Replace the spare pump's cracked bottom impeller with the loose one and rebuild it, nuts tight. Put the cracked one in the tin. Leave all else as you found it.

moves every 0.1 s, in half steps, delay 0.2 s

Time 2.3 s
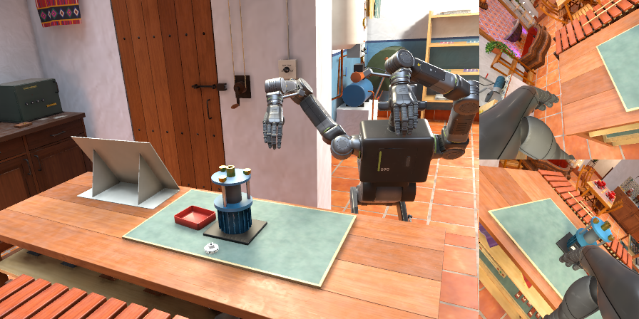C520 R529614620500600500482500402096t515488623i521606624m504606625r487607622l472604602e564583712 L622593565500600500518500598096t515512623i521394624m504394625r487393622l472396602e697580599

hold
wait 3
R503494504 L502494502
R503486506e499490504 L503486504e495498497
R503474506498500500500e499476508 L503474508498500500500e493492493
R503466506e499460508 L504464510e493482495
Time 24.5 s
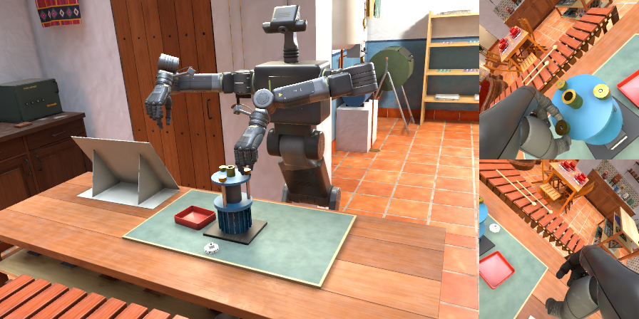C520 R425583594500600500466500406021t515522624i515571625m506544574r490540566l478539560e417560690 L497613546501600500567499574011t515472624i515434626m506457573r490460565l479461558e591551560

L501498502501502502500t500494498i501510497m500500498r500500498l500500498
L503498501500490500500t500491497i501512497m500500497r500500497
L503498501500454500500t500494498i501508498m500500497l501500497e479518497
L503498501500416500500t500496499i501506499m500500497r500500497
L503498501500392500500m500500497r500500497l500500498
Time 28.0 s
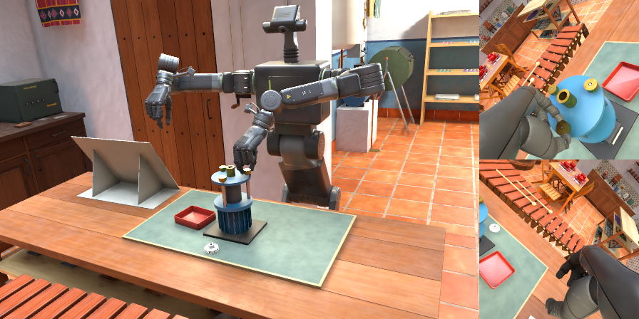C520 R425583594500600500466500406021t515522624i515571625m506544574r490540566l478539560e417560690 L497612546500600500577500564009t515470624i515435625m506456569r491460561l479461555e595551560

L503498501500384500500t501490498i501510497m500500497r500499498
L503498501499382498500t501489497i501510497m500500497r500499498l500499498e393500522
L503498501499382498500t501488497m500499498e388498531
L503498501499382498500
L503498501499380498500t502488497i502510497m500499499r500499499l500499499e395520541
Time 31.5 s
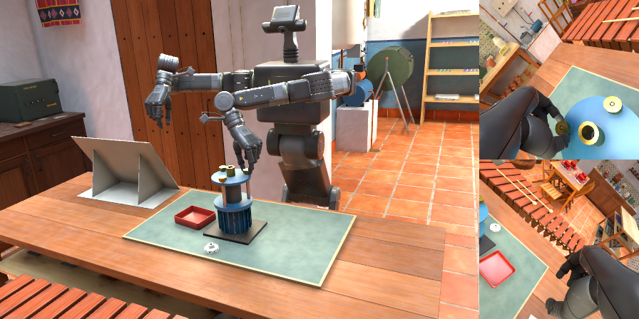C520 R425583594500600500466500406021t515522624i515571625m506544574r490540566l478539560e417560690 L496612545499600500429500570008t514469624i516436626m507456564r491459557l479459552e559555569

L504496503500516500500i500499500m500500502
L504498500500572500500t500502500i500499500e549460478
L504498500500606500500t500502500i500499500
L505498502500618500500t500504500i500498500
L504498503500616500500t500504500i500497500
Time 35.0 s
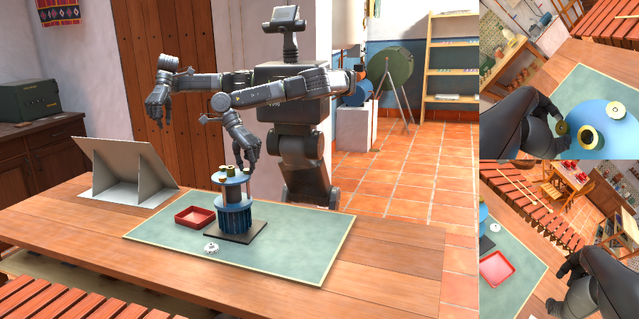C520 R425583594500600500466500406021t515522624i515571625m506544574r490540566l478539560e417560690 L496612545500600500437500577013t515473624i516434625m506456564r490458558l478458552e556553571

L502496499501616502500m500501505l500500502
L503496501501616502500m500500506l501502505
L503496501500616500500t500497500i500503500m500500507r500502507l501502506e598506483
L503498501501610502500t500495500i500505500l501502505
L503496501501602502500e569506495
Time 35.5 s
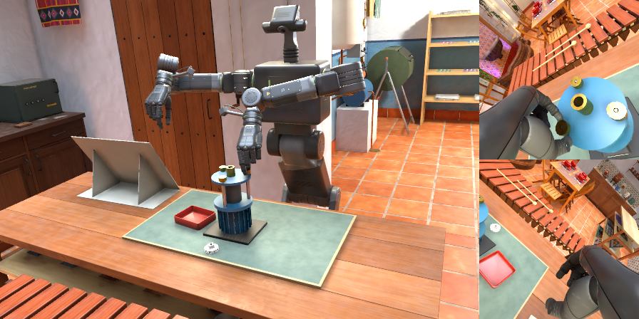C520 R425583594500600500466500406021t515522624i515571625m506544574r490540566l478539560e417560690 L496612546501600500534500594016t515475624i516431625m506457570r490458560l478460556e581549562

L502498499499574503500t500496500
L502496499499536503500t500496500i500501499
Lt500497499i500506498r500500499
Lt500493498i501510498m500500497r500500497l500500498
L502498499501474502500t501490497i502513497l501500497e490510498
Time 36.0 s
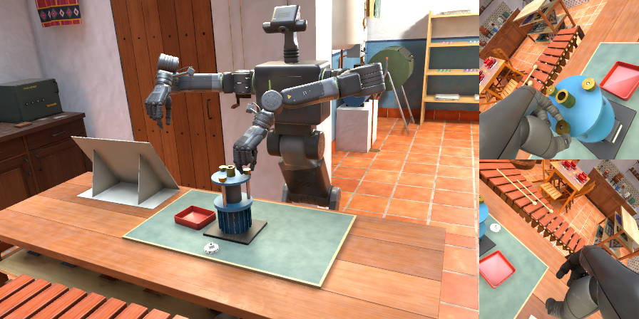C520 R425583594500600500466500406021t515522624i515571625m506544574r490540566l478539560e417560690 L497612546500600499583500555010t515470625i515434626m506456574r490460566l479461560e595551560

L503498501501436502500t500490497m500500497r500500497e470520497
L503498501500406500500t501488497i502512497m500500497r500500497l501499497
L503498501500390500500m500500497r500500497
L503498501500384500500m500500497r500500497l500500498e402490515
L503498501499380498500m500500497r500500497l500500498e392486525
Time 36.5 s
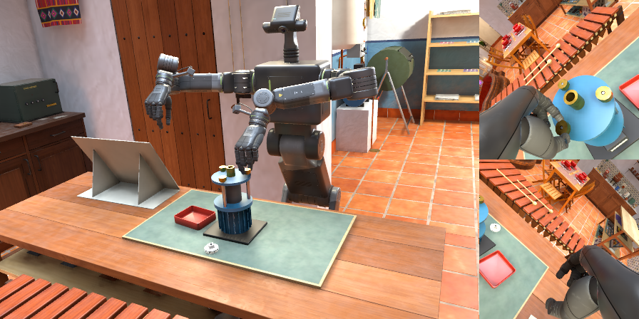C520 R425583594500600500466500406021t515522624i515571625m506544574r490540566l478539560e417560690 L496612546500600500549500587008t514469624i516436626m506456570r490460562l479460556e590553560

L503498501499382498500e386492532
L503498501499380498500t503489497m500500497r500499497l500499498
L503498501500382500500
L505498502502382499500
L504498503502400499500t502493498i500507498e420526542
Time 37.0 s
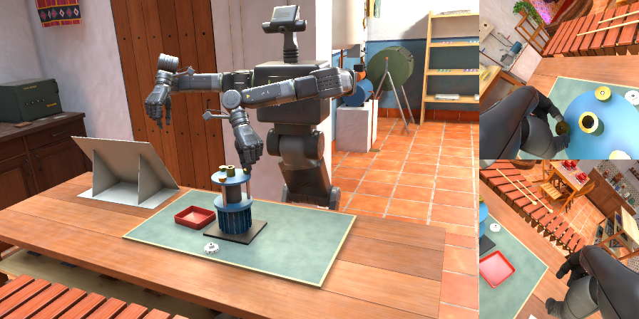C520 R425583594500600500466500406021t515522624i515571625m506544574r490540566l478539560e417560690 L496612545499600500450500586008t514470624i516436626m506456565r490459558l478460553e565552567

L504498503501442497500t500499500i500501500m500500501r500500501
L504498503499498498500t500501500i500499500l500500501
L504498503500556500500t500502500i501499500e537464484
L505498502501598502500t500502500i500499500
L505496502500616500500t499503500i500499500e586450466
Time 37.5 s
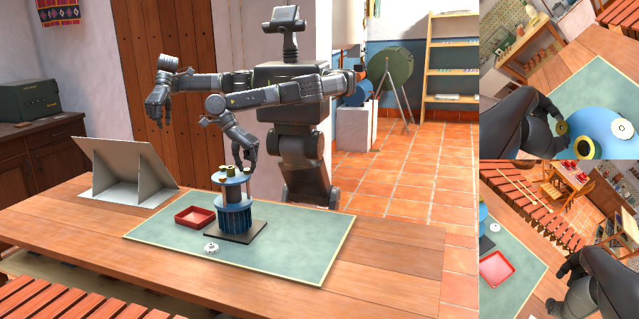C520 R425583594500600500466500406021t515522624i515571625m506544574r490540566l478539560e417560690 L496612545500600500413500549010t514471624i516435626m506456565r490459558l478459552e551557574

L505498502500618500500t500504500i500497500
L503498501500616500500t500503500m500500502r500501502l500500501
L503498501501616502500t501502500i500498499m500500505r500500503l500500502
L501496502501616502500i499500499m500500506r500500504
L503496501501614502500t501494500i499506500m500500507r500500506l501501506
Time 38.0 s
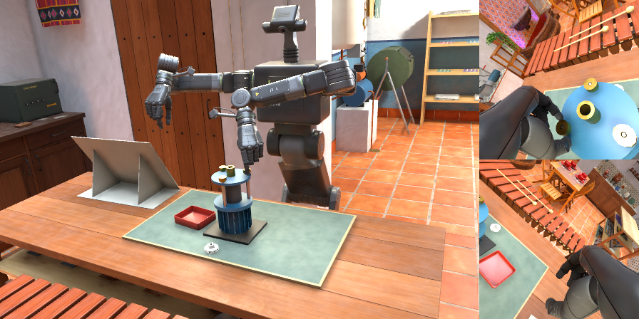C520 R425583594500600500466500406021t515522624i515571625m506544574r490540566l478539560e417560690 L497612546501600500500500600017t514475624i516431626m506456567r490460559l478459554e572548565

L503498501501606502500t501495500i499504500e580516490
L504498498501596502500t501495500i500505500e563508496
L502496499499562503500t500496500i500501499
L501496497499526503500t500498499i501506499
Lt500493498i501509498m500500498r500500498l500500498
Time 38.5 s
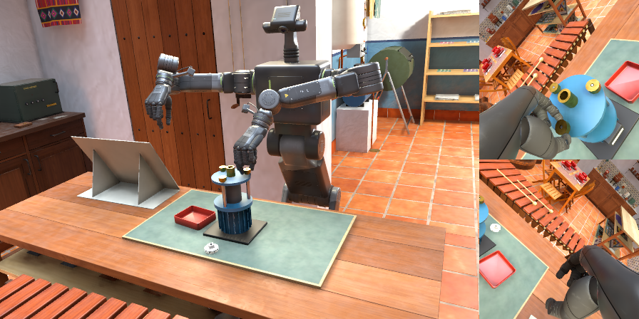C520 R425583594500600500466500406021t515522624i515571625m506544574r490540566l478539560e417560690 L497612546501600500580500560011t515471624i515433626m507456574r490460566l479461560e594550560

L502498499t501489497i502513497m500500497r500500497
Li501511497m500500497l501500497
L503498501502480499500t501488497m500500497r500500497
L504498503502440499500m500500497r500500497l501500498e470508499
L504498503500406500500m500500497l500500498
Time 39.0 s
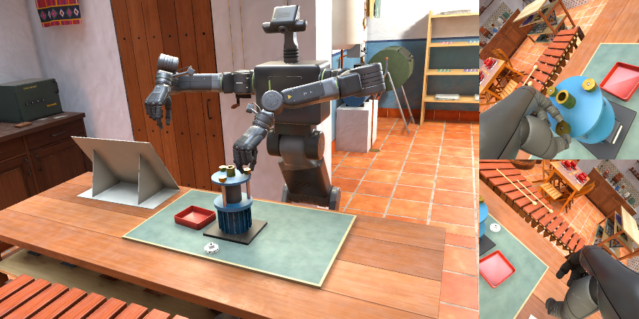C520 R425583594500600500466500406021t515522624i515571625m506544574r490540566l478539560e417560690 L496612545500600500583500556009t515471624i515437625m507456571r490460563l479460557e595551560

L503498501498390501500t501490497i501510497m500500497r500500497l500500498e421494508
L503498501500384500500t502489497i502511497m500500497l500500498
L503498501499382498500m500500497r500499497l500499498e393498522
L503498501499382498500m500500497l500499498e388494531
L503498501499382498500m500500497r499499498l500499498
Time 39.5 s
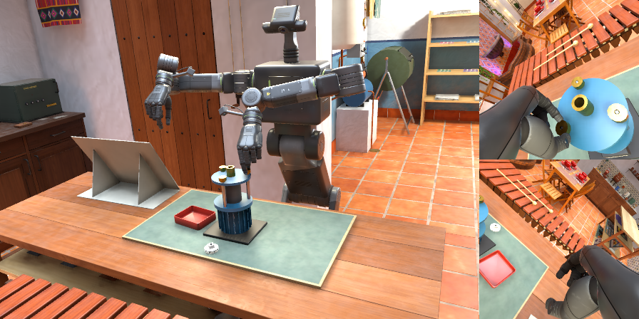C520 R425583594500600500466500406021t515522624i515571625m506544574r490540566l478539560e417560690 L496612545499600501512499599009t515470624i515436625m507456567r491460559l479460554e581551562

L503498501500380500500e399518539
L503498501500382500500
L504498503499396498500t501492498i501507498m500499499
L504498503502438499500t500498500i500502500m500500501
L504498503502490499500t500501500i500499500m500500501
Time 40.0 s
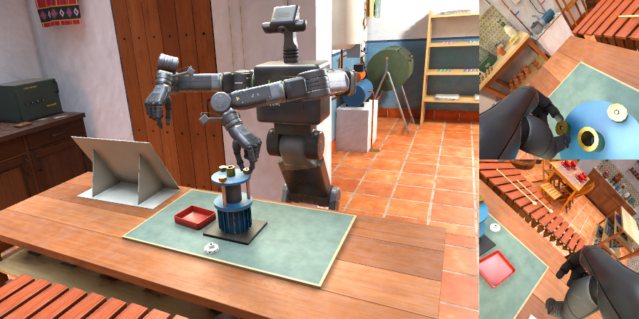C520 R425583594500600500466500406021t515522624i515571625m506544574r490540566l478539560e417560690 L496612545499600500427500568009t515470624i516436625m507456563r490459557l479459552e556554571

L503498501500552500500t500502500i500499500e530474485
L505498502500596500500t500502500i500499500e565454470
L505498502500614500500t500503500i500498500
L505498502500616500500t500503500
L503498501501616502500
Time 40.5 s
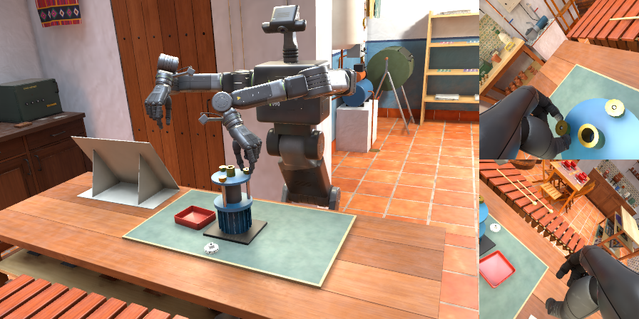C520 R425583594500600500466500406021t515522624i515571625m506544574r490540566l478539560e417560690 L496612545500600500440500580012t515472624i515434626m507456564r490459557l479459552e557552571

L503498501501616502500m500501503r500500502l500500502
L503498501501618502500i500499500m500500506r500500504
L503498501500616500500t501495500i500505500m499500510r500501509l500502507e597510483
L503496501501606502500i500506500l501502506
L503496501501600502500t500495500i500506500e567506496
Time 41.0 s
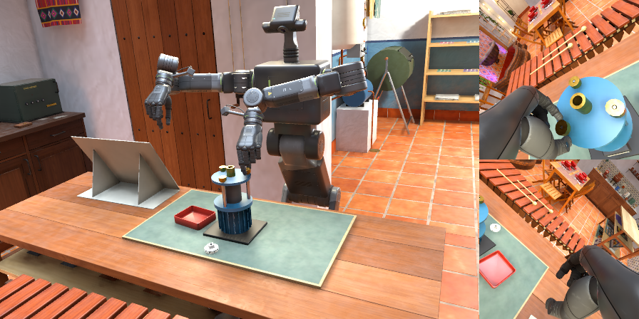C520 R425583594500600500466500406021t515522624i515571625m506544574r490540566l478539560e417560690 L497612546501600500538500592015t515475624i515432626m507457568r490459560l478459554e582549562

L502496499501566502500t500498500i500503499m500500501
L502496499501530502500t500497499i501507498m500500499
Lt500492498i501511497m500500497r500500497l500499498
L503498501501498502500t501489496i502513496l501500497
L503498501501466502500t501489497m500500497r500500497l501500497e487516497
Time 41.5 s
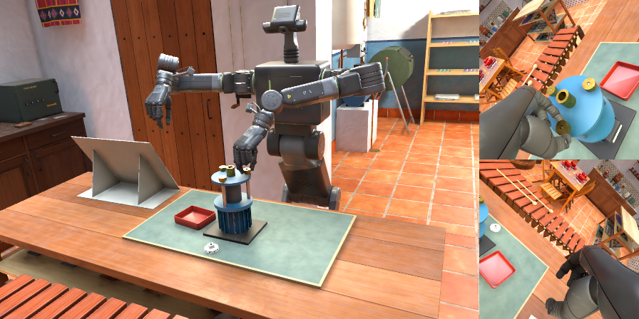C520 R425583594500600500466500406021t515522624i515571625m506544574r490540566l478539560e417560690 L497612545501600500583500556010t515471625i515435626m506456574r490460566l479461559e595551560

L503498501500428500500t501488497i502513497m500500497r500500497l501499498e463516498
L501498502500402500500t501489497m500500497r500500497l501500498
L501496502500390500500m500500497l500500498
L503498501500382500500m500500497r500500497l500500498
L503498501499382498500e390488525
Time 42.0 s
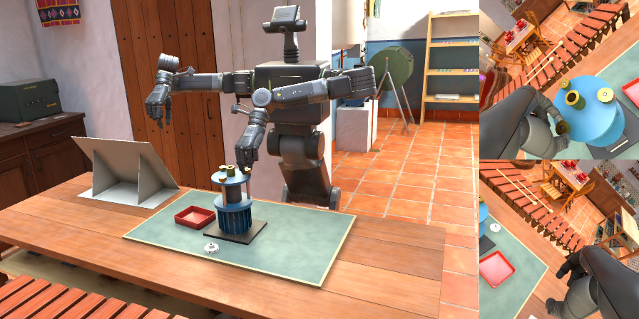C520 R425583594500600500466500406021t515522624i515571625m506544574r490540566l478539560e417560690 L496612546500600501545499589008t514469624i515436626m506456569r490460561l479460555e589553560

L503498501499380498500t503489497m500500497r500499497l500499498
L503496501499380498500e393508537
L504498503499382498500t504488497m500500497l500499498
L504498503499382498500
L504498503499406498500t502494499i501506499m500500499
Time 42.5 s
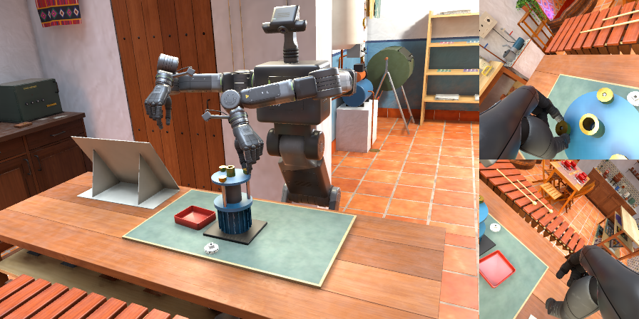C520 R425583594500600500466500406021t515522624i515571625m506544574r490540566l478539560e417560690 L496612545499600500446499584009t514470624i515437626m506456565r490459558l479460552e564553567

L504498503500450500500t499500500i500501500m500500501l500500501e456508524
L504498503500508500500t500501500i500499500
L503496501500566500500t500502500i500499500e542460481
L505498502500604500500t500503500i500499500m500500501
L505498502500616500500t500503500i500499499e588458465
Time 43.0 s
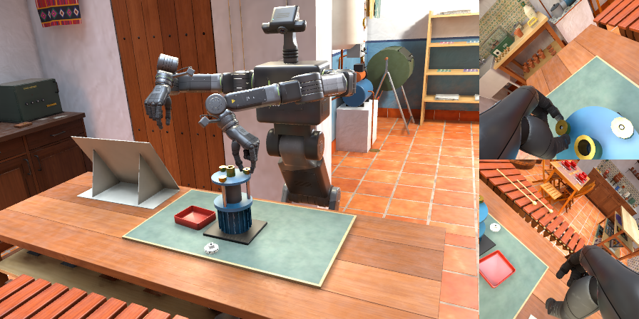C520 R425583594500600500466500406021t515522624i515571625m506544574r490540566l478539560e417560690 L496612545500600500417500556011t514471624i515434627m506456565r490459557l478459552e551556573

L504498503500618500500t500505500i500496499m500501503r500500503l501501502
L503496501500616500500t501503500m500501505r500501504l501501504
L503498501502616499500t501501500i500498500m500500504l500501503
L503498501501616502500m500499504r500500505l500500503
L503498501501612502500t501494500i500506500m500500505r500500505l500501504e595514484
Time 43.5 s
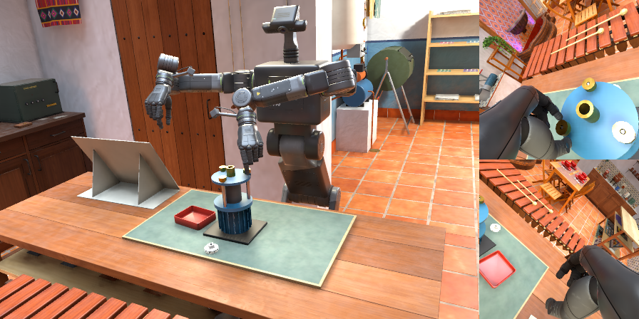C520 R425583594500600500466500406021t515522624i515571625m506544574r490540566l478539560e417560690 L497612546501600500504500600018t514476624i515430626m506457569r490460560l479460555e573548565

L504498500501604502500
L502496499501590502500t500495500i500506500m500500503e556504497
L502496499500554504500t500496500i500502499
L502496499499520503500t500499500i500504499
Lt500496498i500507498m500500499
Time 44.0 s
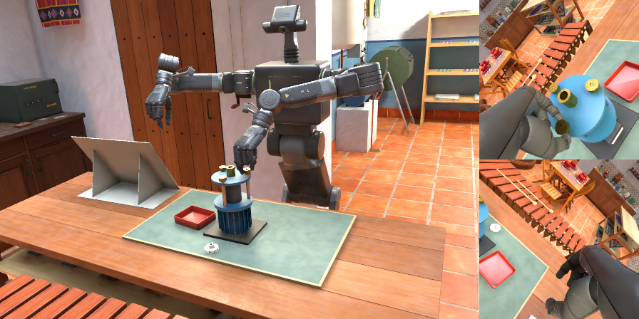C520 R425583594500600500466500406021t515522624i515571625m506544574r490540566l478539560e417560690 L497612546501600500581500559011t515471624i515434626m506457574r490460566l478461559e594551560

L502498499t500492497i501511497m500500497r500500498l501499498
Lt501489497i502513497r500500497
L503498501502474499500m500500497l501499497e490512498
L503498501502434499500m500500497r500500497
L503498501500402500500t501489497m500500497r500500497l500500498
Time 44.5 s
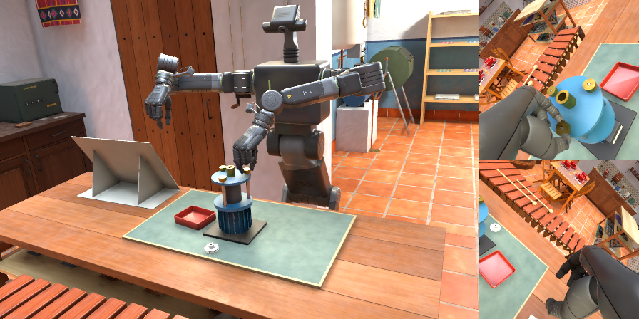C520 R425583594500600500466500406021t515522624i515571625m506544574r490540566l478539560e417560690 L496612545500600500582500557009t515471624i515436625m507456572r490460564l479460558e595550560

L503498501498388501500m500500497r500500497l500500498
L503498501500382500500e401494516
L503498501500382500500m500500497r500500497l500499498
L503498501499382498500e391496532
L503498501499382498500m500500497l500499498
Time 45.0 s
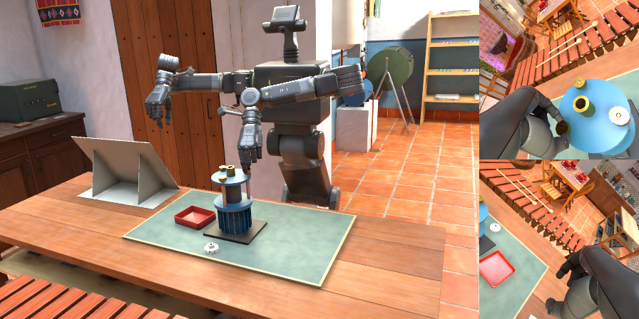C520 R425583594500600500466500406021t515522624i515571625m506544574r490540566l478539560e417560690 L496612545499600501507499600009t515470624i515436626m507456568r490460560l479460555e580551562

L503498501499382498500t502489497m500500497r500499498l500499498e395520541
L503498501500380500500
L504498503502402499500t501494499i501506499m500500499r500499500
L504498503502446499500t500499500i500501500m500500502r500501501l500501501
L504498503500504500500t500501500i500499500m500500502
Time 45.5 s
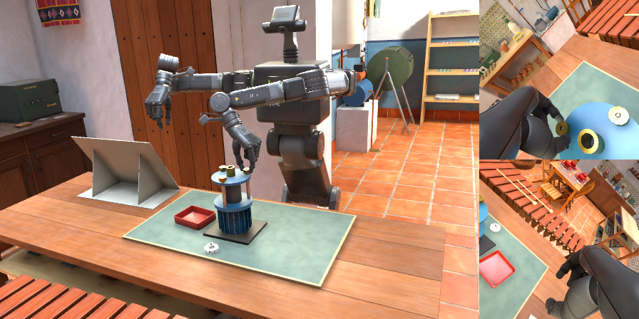C520 R425583594500600500466500406021t515522624i515571625m506544574r490540566l478539560e417560690 L496612545499600500418500558009t515471624i515436626m507456564r491459557l478458552e555554571

L504498503500562500500t500502500e539470480
L504498503500600500500t500503500i500499500e568450471
L505498502500616500500t500503500i500498500
L503498501500616500500i500497500
L503498501501618502500i500497499
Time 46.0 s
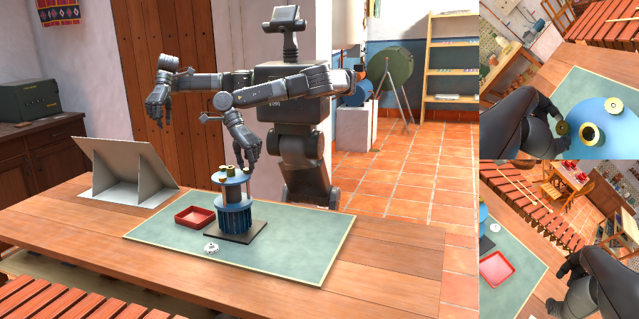C520 R425583594500600500466500406021t515522624i515571625m506544574r490540566l478539560e417560690 L496612545500600500443500582013t514473624i515434626m507456565r491460558l478459553e558551570

L503498501501618502500m500500502r500500502l500500502
L503498501501618502500m500500505r500500503l500500503
L503498501500612500500t501495500i500505500m499500509r499499508l501501507e590514484
L503498501501604502500i500504500
L503496501501594502500i500504500e556504497
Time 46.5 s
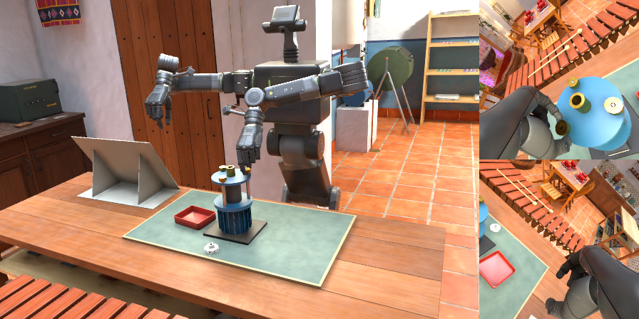C520 R425583594500600500466500406021t515522624i515571625m506544574r490540566l478539560e417560690 L496612546501600500542500591016t514474624i515431625m507456569r491461560l478460555e583549562

L502496499501558502500t500497500i499500500m500500501
L501496497501522502500t500500499i500502500
Lt500495499i501507499m500500498r500500498l500500498
L503498501501492502500t500491497i501510497m500500497r500500497
L503498501501460502500t500493499i501507498m500500497l501500497e485522496
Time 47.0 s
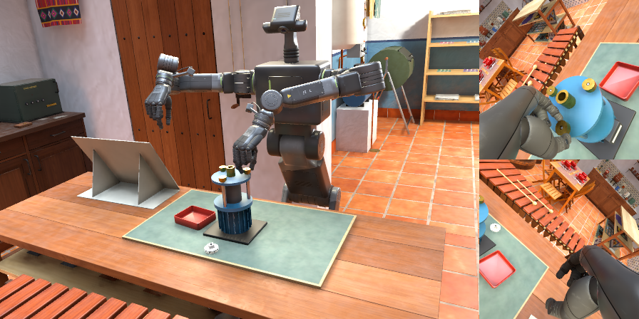C520 R425583594500600500466500406021t515522624i515571625m506544574r490540566l478539560e417560690 L496612546501600500583500556011t515471624i515433626m506457574r490460566l479460560e595550560

L503498501500424500500t501492498i501508498m500500497r500500497
L503498501500398500500t501492498m500500497r500500497l501500497
L503498501499386498500t502491498i501509498m500500497
L503498501499382498500t502490497i501510497m500500497r500500497l500500498
L503498501499382498500t502489497i501511497m500500497r500499497l500500498e393492526
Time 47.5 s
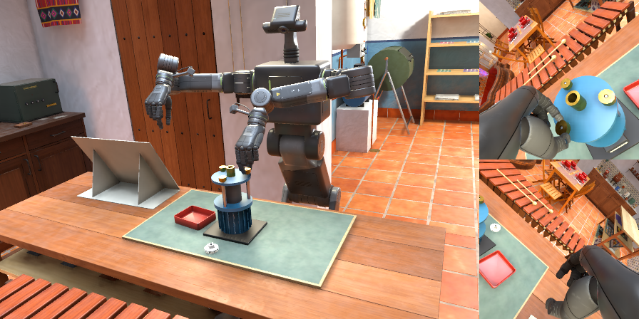C520 R425583594500600500466500406021t515522624i515571625m506544574r490540566l478539560e417560690 L496612546500600501551499586008t514469624i516435625m506456570r490460562l479460556e588552561

L504498500499382498500m500500497l500500498
L504498500499382498500t503490497m500500497r500499497l500499498e393512537
L503498501499382498500t503490498i501509498m500500497l500499498
L504498503499382498500t502493499i500506499
L504498503500414500500t501497499i500503499m500499500r500500501l501500500
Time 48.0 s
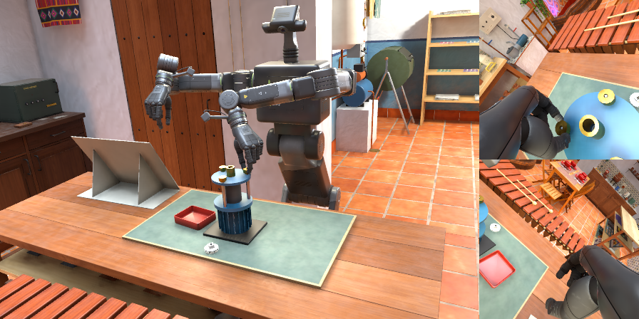C520 R425583594500600500466500406021t515522624i515571625m506544574r490540566l478539560e417560690 L496612545500600500443500582008t515470624i515436625m506456565r490459558l478460553e563553567

Lt499500500i500501500m500500502l500501501e471506519
L504498503500526500500t499501500i501500500
L504496503500578500500t500502500i501499500e549454478
L504498500500608500500t500503500i500499500
L504498500500616500500i500499499
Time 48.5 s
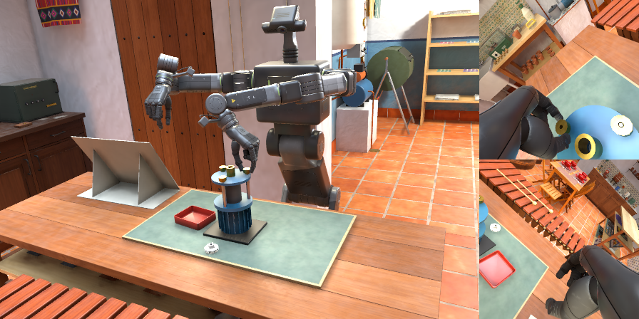C520 R425583594500600500466500406021t515522624i515571625m506544574r490540566l478539560e417560690 L496612546500600500419500558010t514470624i515433626m506456565r490459558l478460553e552557573

L503498501501616502500t500502500
L503496501501616502500t500502500m500500502r500500502l501500502
L503496501501618502500i500499500m500500506r500501504e606494474
L503498501501616502500t501499500m500500508r500501507l501501506
L503498501501612502500t501495500i500503500m500500507
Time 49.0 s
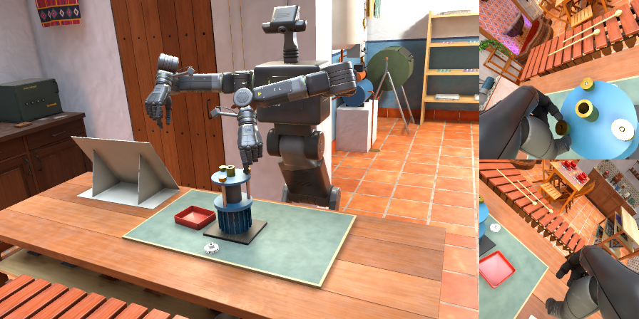C520 R425583594500600500466500406021t515522624i515571625m506544574r490540566l478539560e417560690 L496612546501600500498500600014t514474624i515432625m506456566r490459559l478460553e574549564

L503498501499604503500r500500504e574512492
L504496498499584503500t500496500
L504494498499546503500t500501500i500499500e527498500
Lt500497499i500503499m500500499r500500499
L500496500501502502500t500492498i501508498m500500497r500500497l500499498
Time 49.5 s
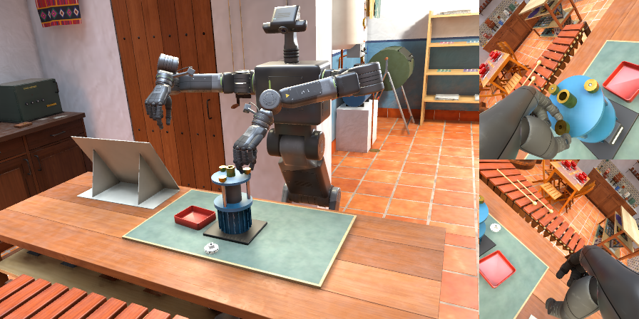C520 R425583594500600500466500406021t515522624i515571625m506544574r490540566l478539560e417560690 L497612546501600499582500558011t515471624i515433625m506457574r490460566l479461559e594550560

Lt501489497i501510497l501500497
L502498499m500500497r500500497l501500497
L502498499501496502500t501489497i501508498m500500497r500500497l501500497
L503498501500466500500m500500497r500500497e486510498
L503498501502426499500m500500497r500500497l500500498
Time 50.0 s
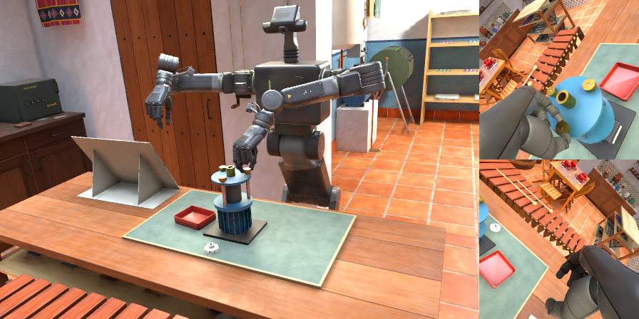C520 R425583594500600500466500406021t515522624i515571625m506544574r490540566l478539560e417560690 L496612546500600500583500556009t515470624i516436624m507457571r490460563l479461556e595550560

L503500501500398500500m500500497r500500497l500500498
L502498499500386500500
L502498499499382498500m500500497r500499498l500499498
L503498501499382498500e390496525
L503500501499382498500e392494534
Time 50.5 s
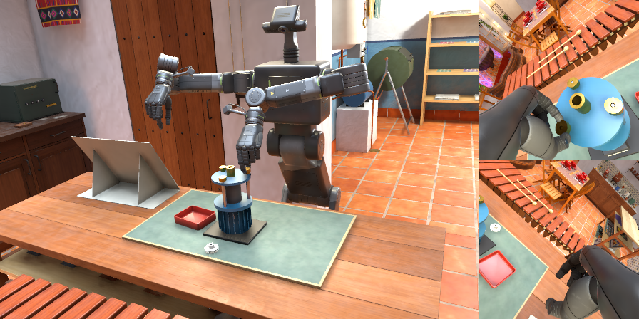C520 R425583594500600500466500406021t515522624i515571625m506544574r490540566l478539560e417560690 L496612546499600501524499597008t515470624i516436625m507456567r491460559l479461553e584551561

L504498500499382498500t502490497m500499498r499499499l500499499
L504498500499382498500e398520542
L503498501500384500500
L504498503500412500500t500495499i500504499e432540534
L505500502502456499500t499500500i500501500m500501501r501500501l500501500
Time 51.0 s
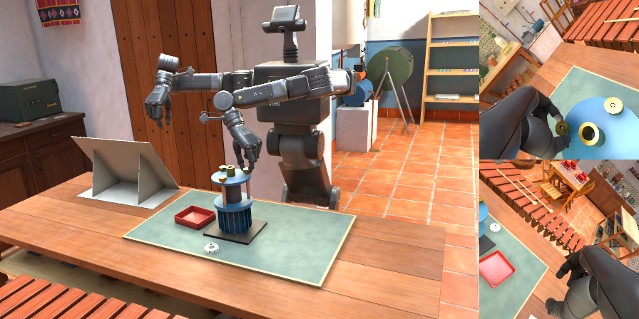C520 R425583594500600500466500406021t515522624i515571625m506544574r490540566l478539560e417560690 L496612545500600500428500570009t515470624i516436625m507455563r490459557l479459551e558552570

L505498502500518500500t500501500i500499500
L504498503500574500500t500502500i500498500e547456479
L505498502500606500500t500502500
L505498502500618500500
L503498501500618500500
